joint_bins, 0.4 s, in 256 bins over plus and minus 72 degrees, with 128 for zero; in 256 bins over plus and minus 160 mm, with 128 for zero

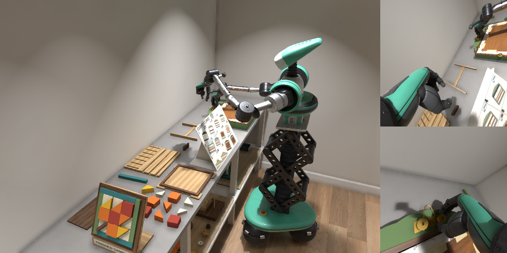R joints 53 28 -42 64 15 -76 64, 652 -311 74, 0 1 -100, 75 -67 -1, 17, tips 14 30 124, 24 63 125, 7 63 125, -9 41 58, -21 40 53. L joints 77 58 -49 98 84 -81 1, 532 237 350, 0 0 -100, -82 57 0, 20, tips 15 -22 124, 15 -71 125, 6 -43 74, -10 -41 66, -21 -39 60. Torso joints 304. Base. Camera -193 2071 1089, 37 -82 -43, -91 -41 0

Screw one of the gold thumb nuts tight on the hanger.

145 104 131 86 111 111 168 8 127 124 129 128 130 129 128 130 129 128 129 127 128 129 126 128 128 128 128 128 128 128 52 128 128 128 128 128 128 128 128 128 128 128 128 128 128 128 128 128 128 128
